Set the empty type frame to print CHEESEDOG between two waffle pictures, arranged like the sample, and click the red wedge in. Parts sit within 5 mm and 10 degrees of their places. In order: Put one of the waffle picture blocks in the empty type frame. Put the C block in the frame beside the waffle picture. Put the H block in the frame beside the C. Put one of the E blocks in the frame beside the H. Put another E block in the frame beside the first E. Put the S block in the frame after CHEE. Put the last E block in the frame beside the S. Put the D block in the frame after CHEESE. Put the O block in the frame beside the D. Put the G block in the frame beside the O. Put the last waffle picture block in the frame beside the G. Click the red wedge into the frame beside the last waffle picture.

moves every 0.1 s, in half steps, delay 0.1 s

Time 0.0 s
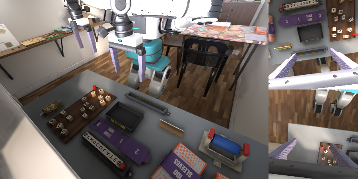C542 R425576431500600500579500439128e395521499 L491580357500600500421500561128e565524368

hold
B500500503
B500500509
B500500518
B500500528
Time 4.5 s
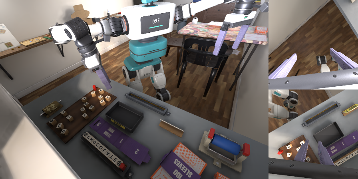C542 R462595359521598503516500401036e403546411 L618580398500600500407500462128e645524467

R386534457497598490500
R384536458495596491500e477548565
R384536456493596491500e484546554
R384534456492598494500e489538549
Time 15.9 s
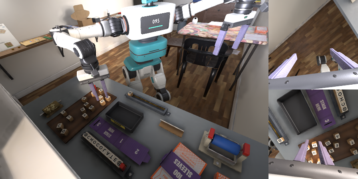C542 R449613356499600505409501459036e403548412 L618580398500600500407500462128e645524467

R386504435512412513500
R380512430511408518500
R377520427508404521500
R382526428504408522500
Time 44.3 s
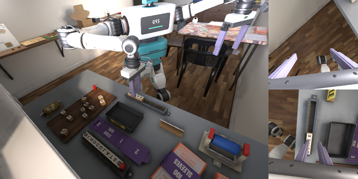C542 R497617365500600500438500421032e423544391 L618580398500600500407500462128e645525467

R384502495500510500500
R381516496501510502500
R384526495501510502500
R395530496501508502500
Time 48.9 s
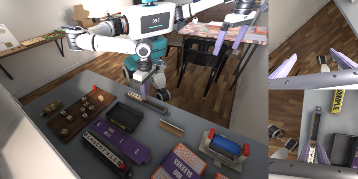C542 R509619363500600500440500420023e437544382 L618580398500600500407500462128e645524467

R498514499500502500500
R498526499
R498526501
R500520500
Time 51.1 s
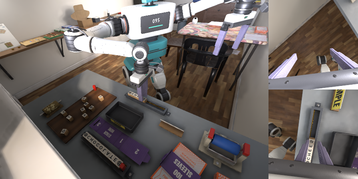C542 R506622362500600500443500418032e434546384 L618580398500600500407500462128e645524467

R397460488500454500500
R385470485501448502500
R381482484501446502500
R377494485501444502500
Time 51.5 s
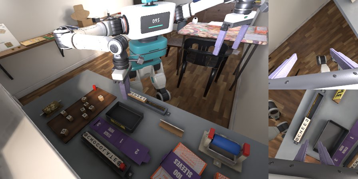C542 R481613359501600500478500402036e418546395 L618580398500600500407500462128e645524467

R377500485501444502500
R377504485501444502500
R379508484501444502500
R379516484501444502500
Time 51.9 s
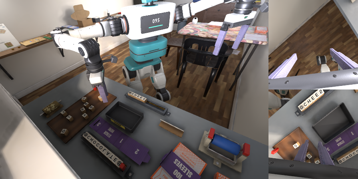C542 R454613356501600500520500402036e404550410 L618580398500600500407500462128e645524467

R384526485500444500500
R390532486500448500500
R411528488499458502500
R442518494499472502500
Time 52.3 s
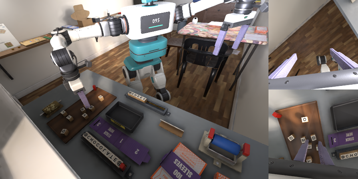C542 R429619352501600501557500418036e398552420 L618580398500600500407500462128e645524467

R470510496499486502500
R489504499501494502500
hold
R502500499
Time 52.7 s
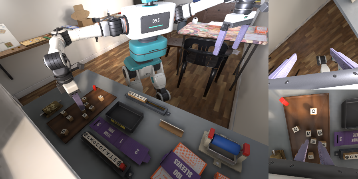C542 R423621352500600500565500424036e397552422 L618580398500600500408500462128e645524467

hold
R500508500
R500524500
R500534500500502500500
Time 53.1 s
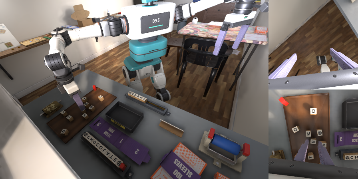C542 R423622352500600500565500424036e397552422 L618580398500600500407500462128e645524467

R500534500
R500524500
hold
hold
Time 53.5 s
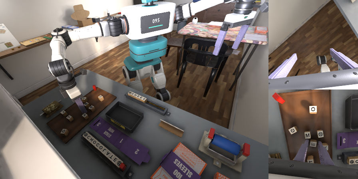C542 R423628352500600501564501423036e397553422 L618580398500600500407500462128e645524467

hold
R500500500498500501480
hold
hold
hold
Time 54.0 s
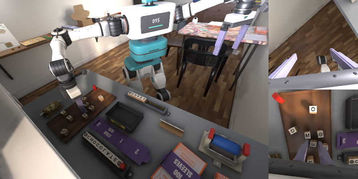C542 R423628352500600500564500423036e397553422 L618580398500600500407500462128e645524467

hold
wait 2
R500500500500500500492
R500494500
R500484500
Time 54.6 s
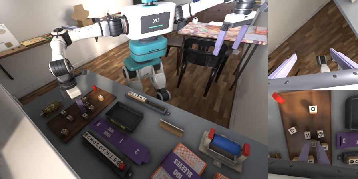C542 R423628352500600500564500423023e397553422 L618580398500600500407500462128e645524467

R500468500
R500454500
R513446501502506499500
R534446503502514499500
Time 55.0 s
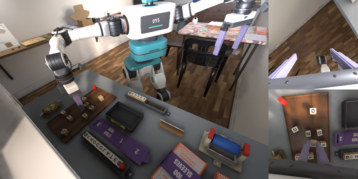C542 R423620352500600500564500423023e397552423 L618580398500600500407500462128e645524467

R562452505500526500500
R591464507500538500500
R613478510500546500500
R622492511502552499500
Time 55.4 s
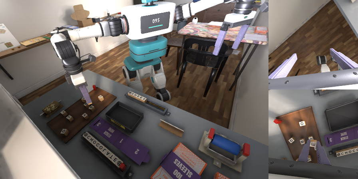C542 R439611353499600500544500410023e399551418 L618580398500600500407500462128e645524467

R624500511501554498500
R626502510499554498500e545488439
R626500510499554498500e554482435
R624500511499556498500
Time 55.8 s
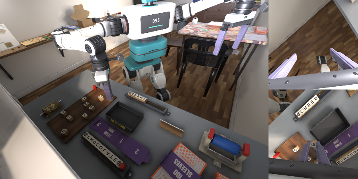C542 R463610355499600500510500400023e408549405 L618580398500600500407500462128e645524467

R624510511499556498500
R626518510499554498500
R619526510499552498500
R611534510499548498500
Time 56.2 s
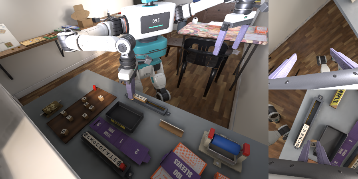C542 R495613358499600500464500407023e424548389 L618580398500600500407500462128e645524467

R590532508499540498500e571504463
R559522504499528498500e548500478
R530510502499514498500
R511504501
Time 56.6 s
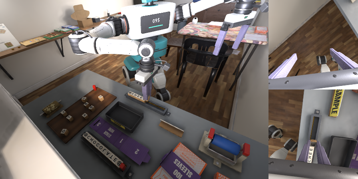C542 R511619360500600500442500419023e439548381 L618580398500600500407500462128e645524467

hold
hold
hold
R498514501500502500500
R499526502
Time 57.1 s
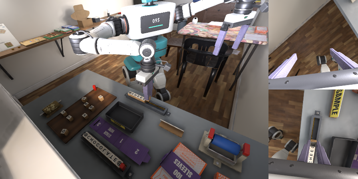C542 R513619360500600500440500420023e440549381 L618580398500600500407500462128e645524467

R499528502
R498522501
R498516499
R499510496
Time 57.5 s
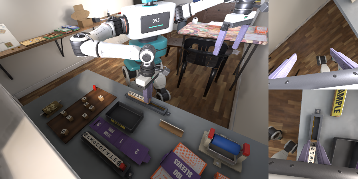C542 R512625360500600500440500420023e440551381 L618580398500600500407500462128e645524467

R499510498
R500514500
hold
hold
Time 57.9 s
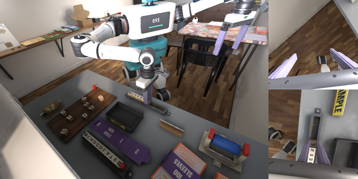C542 R512628360500600500440500420023e440552381 L618580398500600500407500462128e645524467

R500500500
hold
R500500500500500500510
R500500500500500500509
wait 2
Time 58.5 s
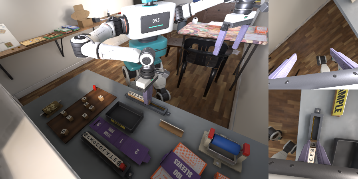C542 R512628360500600500440500420032e440552381 L618580398500600500407500462128e645524467

hold
R500492500
R498480499
R484468494498504501500
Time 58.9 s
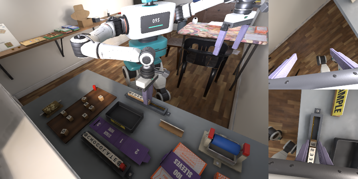C542 R512626360500600500440500420032e440552381 L618580398500600500407500462128e645524467

R465458487498510499504
R437454474496520495500
R409456464496528493500
R387464455494532493500
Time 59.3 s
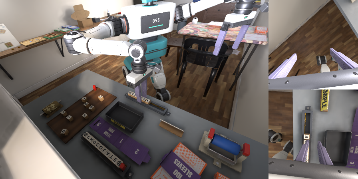C542 R504618357502600498433500426032e432549384 L618580398500600500407500462128e645524467

R378476451492536494500
R376488450490538494500
R376496450490536494500
R376500450491536496500
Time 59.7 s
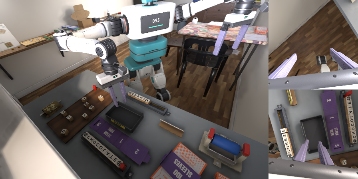C542 R474612345507599490414501449036e414549398 L618580398500600500407500462128e645524467

R373502449491536498500
R373502449489536497500
R374504451487538498500
R374512451487538499500
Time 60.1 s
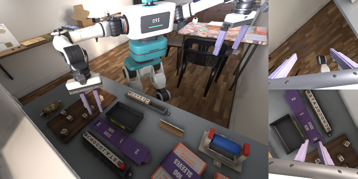C542 R450613335506598482404501472036e404551409 L618580398500600500408500462128e645524467

R376520450490536501500
R383526452490534501500
R392528458490530501500
R423522470492522502500
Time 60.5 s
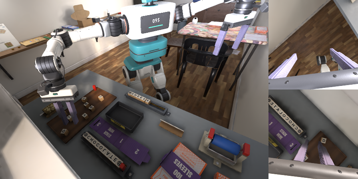C542 R422617324501596473400501500036e401552414 L618580398500600500407500462128e645524467

R455514482494514502500
R483506490
R495502497
hold
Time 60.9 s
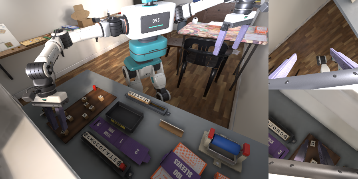C542 R410620319497595470401501511036e401552414 L618580398500600500407500462128e645524467

hold
R502500499
hold
R502508499
R502522499
R501530498500502500500
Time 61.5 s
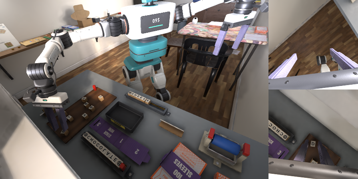C542 R410621319497595469401500511036e401553414 L618580398500600500407500462128e645524467

R501528498
R500522500
R500514500
R500508500
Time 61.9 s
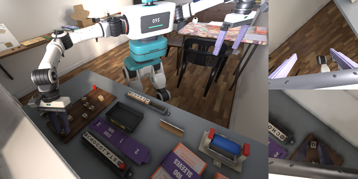C542 R410627319496595469401500512036e402553413 L618580398500600500407500462128e645524467

hold
hold
hold
R500500500500500500476
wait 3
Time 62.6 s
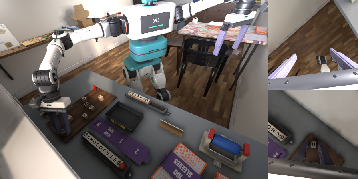C542 R410628319497595469401500512036e402553413 L618580398500600500407500462128e645524467

hold
hold
R500494500
R500484500500500500492
R500470500
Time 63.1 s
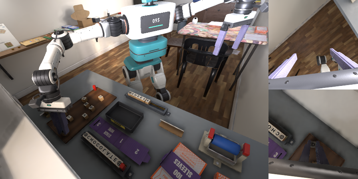C542 R410627319497595470401500512019e402553413 L618580398500600500407500462128e645524467

R500454500500498500500
R514446504500490500500
R536444511500476500500
R568452518500456500500
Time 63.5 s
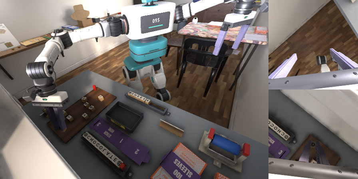C542 R411618319498595469400500509019e401552414 L618580398500600500407500462128e645524467

R601464527500434500500
R624478535500420500500
R634492541502412499500
R639500542502410499500
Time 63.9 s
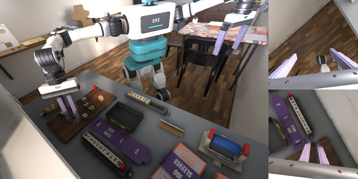C542 R428610324509595470404499471019e400552416 L618580398500600500407500462128e645524467

R637502542502410499500
R635502545502410499500e529500454
R633502545501410498500e537498446
R632500546501408498500e547500439
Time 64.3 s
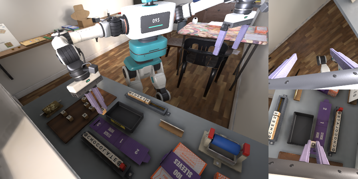C542 R463610335527595485453499412019e405552408 L618580398500600500407500462128e645524467

R631502544500408500500e559502431
R629508544500410500500
R627518545500410500500
R620528543499414498500
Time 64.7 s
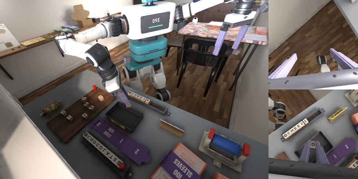C542 R488610344530595504513500401019e419552393 L618580398500600500408500462128e645524467

R611532541499420498500
R590530533500436500500
R560522520500458500500
R530512510499478498500
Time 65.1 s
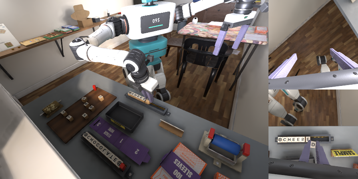C542 R514616353522595522570500429019e440556381 L618580398500600500407500462128e645524467

R509504504499492498500
hold
R499500498500500500500
hold
R500500500
